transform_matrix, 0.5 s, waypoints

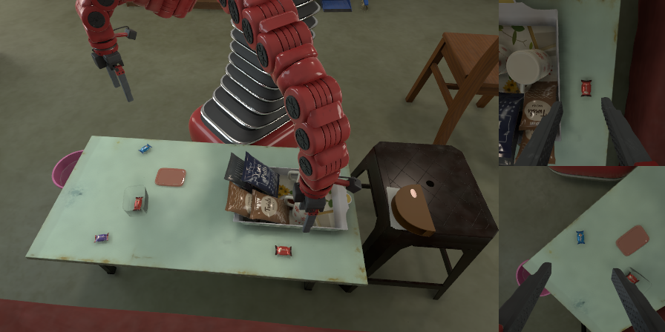R 510 -7 280, 2 0 -100, 0 100 0, 80. L 363 639 201, 0 0 -100, 62 78 0, 51. Camera 699 818 870, -40 -46 -79, -76 65 0
right matrix: -1.000 -0.001 0.016 0.510 -0.001 1.000 0.005 -0.007 -0.016 0.005 -1.000 0.280; gripper: 0.080
left matrix: -0.782 0.623 -0.004 0.363 0.623 0.782 -0.001 0.639 0.002 -0.004 -1.000 0.201; gripper: 0.051

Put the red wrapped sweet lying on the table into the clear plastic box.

right matrix: -1.000 -0.001 0.016 0.510 0.000 1.000 0.005 -0.007 -0.016 0.005 -1.000 0.280
left matrix: -0.710 0.704 0.000 0.397 0.704 0.710 0.003 0.624 0.002 0.002 -1.000 0.186
